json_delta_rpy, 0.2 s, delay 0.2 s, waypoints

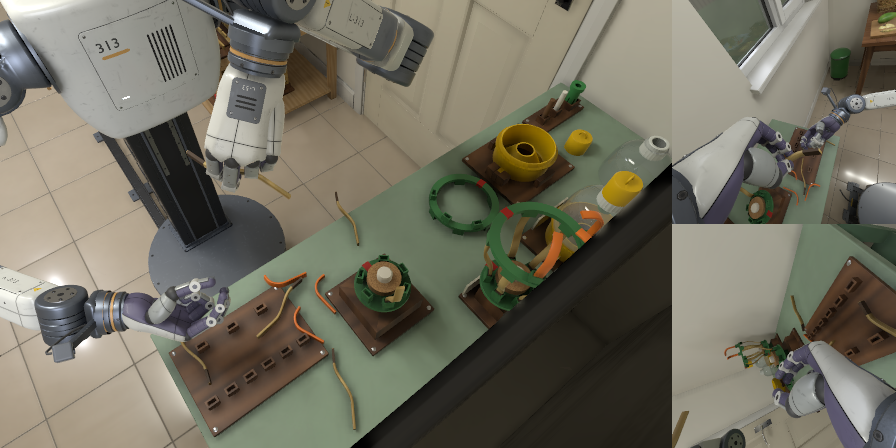R 496 -107 170, 10 92 38, 68 21 -70, 13, tips 15 34 123, 23 62 125, 6 62 124, -10 40 65, -21 39 59. L 472 -22 371, -24 -9 -97, -71 69 12, 0, tips 15 -41 123, 23 -53 125, 6 -52 125, -10 -43 56, -22 -42 51. Base. Camera 836 -132 812, -43 32 -85, 60 80 0

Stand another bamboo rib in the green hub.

{"right": {"position": {"x": -4.0, "y": 28.0, "z": 10.0}, "rotation": {"roll": 4.5, "pitch": -1.5, "yaw": -2.9}, "grip": 0.17, "thumb": {"thumb_x": 0.0, "thumb_y": -1.8, "thumb_z": 0.6}, "index": {"index_x": 0.0, "index_y": 0.8, "index_z": 1.1}, "middle": {"middle_x": 0.0, "middle_y": 1.0, "middle_z": 0.5}, "ring": {"ring_x": 0.0, "ring_y": 0.0, "ring_z": 1.0}, "little": {"little_x": 0.3, "little_y": 0.1, "little_z": 0.7}}, "left": {"position": {"x": 12.4, "y": 13.2, "z": 12.0}, "rotation": {"roll": -2.4, "pitch": 8.0, "yaw": 15.9}, "thumb": {"thumb_x": 7.3, "thumb_y": -48.0, "thumb_z": -36.0}, "index": {"index_x": -7.0, "index_y": 28.9, "index_z": -17.9}, "middle": {"middle_x": -2.2, "middle_y": 25.8, "middle_z": -18.7}, "ring": {"ring_x": -0.2, "ring_y": 0.2, "ring_z": 0.0}, "little": {"little_x": 0.5, "little_y": 0.4, "little_z": 1.0}}, "base": {"forward": -0.5, "left": 0.1, "turn_left": 0.0}}
